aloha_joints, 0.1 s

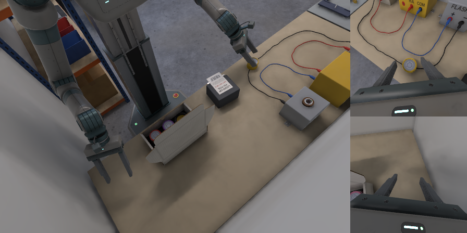R joints -14 17 4 123 3 -79 27, 466 -395 113, 52 -21 -83, -38 -93 0, 80. L joints -27 27 -1 121 -7 -71 59, 375 463 65, 45 39 -81, 65 -76 0, 85. Torso joints 917. Base. Camera 818 -243 908, -45 19 -87, 60 79 -14
[-0.466, 0.468, -0.010, 2.115, -0.126, -1.240, 1.034, 0.66, -0.240, 0.292, 0.074, 2.151, 0.048, -1.376, 0.471, 0.62, 0.917, 0.000, 0.000, 0.000]

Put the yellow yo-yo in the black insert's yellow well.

[-0.462, 0.449, -0.022, 2.065, -0.149, -1.195, 1.041, 0.66, -0.240, 0.292, 0.074, 2.151, 0.047, -1.376, 0.471, 0.62, 0.917, 0.000, 0.000, 0.000]
